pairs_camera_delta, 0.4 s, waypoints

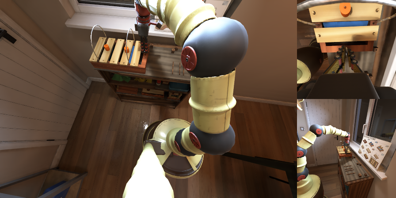R -24 -329 657, -1 36 93, 13 -92 36, 7. Base. Camera 624, 0 -36 -93

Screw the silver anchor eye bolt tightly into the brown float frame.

position x=+4 y=+3 z=+10 rotation rx=-0.1 ry=+0.2 rz=+0.4 grip=-7 | base forward=+0 left=+0 turn_left=+0.0
